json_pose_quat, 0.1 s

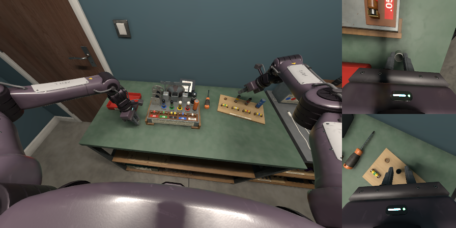R 741 -392 106, 41 24 -88, 50 -86 0, 31. L 486 252 38, 0 -21 -98, -100 -1 0, 23. Base. Camera 131 8 609, 60 7 -80, 11 -99 0
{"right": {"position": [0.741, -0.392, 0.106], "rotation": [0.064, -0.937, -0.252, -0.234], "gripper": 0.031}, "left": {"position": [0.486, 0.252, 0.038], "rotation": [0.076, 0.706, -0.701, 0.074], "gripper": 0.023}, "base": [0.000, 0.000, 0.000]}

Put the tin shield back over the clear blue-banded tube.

{"left": {"position": [0.486, 0.252, 0.042], "rotation": [0.075, 0.706, -0.701, 0.075], "gripper": 0.000}}
